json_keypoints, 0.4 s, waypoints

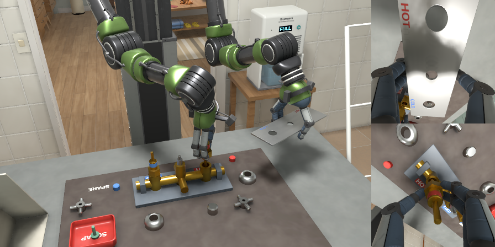R 575 74 124, 4 -3 -100, 82 -57 5, 25, tips 0 -21 145, 12 22 146, -12 20 146. L 577 329 153, -1 0 -100, 92 40 -1, 56, tips 0 38 145, 12 -35 146, -12 -35 146. Base. Camera 1346 -131 693, -84 17 -51, 22 98 -4
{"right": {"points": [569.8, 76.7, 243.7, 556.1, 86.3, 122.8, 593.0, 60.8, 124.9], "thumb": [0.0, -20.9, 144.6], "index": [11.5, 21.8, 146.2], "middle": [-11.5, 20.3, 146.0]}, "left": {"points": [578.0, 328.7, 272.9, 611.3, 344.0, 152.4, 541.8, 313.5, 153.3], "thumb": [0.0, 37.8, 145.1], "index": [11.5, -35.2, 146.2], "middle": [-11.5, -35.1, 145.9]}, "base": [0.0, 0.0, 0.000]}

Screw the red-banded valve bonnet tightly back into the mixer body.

{"right": {"points": [569.6, 76.6, 234.6, 562.4, 81.8, 114.0, 587.1, 64.6, 115.6], "thumb": [0.0, -10.8, 141.3], "index": [11.5, 12.8, 143.5], "middle": [-11.5, 12.6, 143.6]}, "left": {"points": [577.8, 328.3, 273.2, 604.8, 340.6, 152.9, 548.2, 316.5, 153.5], "thumb": [0.0, 30.2, 144.0], "index": [11.5, -31.6, 146.3], "middle": [-11.5, -31.7, 146.5]}, "base": [0.0, 0.2, 0.000]}
